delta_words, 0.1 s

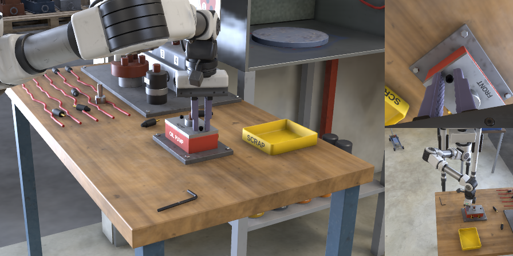R 24 455 1211, 1 100 0, -100 1 -8, 15. Base. Camera 528, 0 36 93, 100 -1 0

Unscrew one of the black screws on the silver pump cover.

R right 0 tipaway 0 close 15
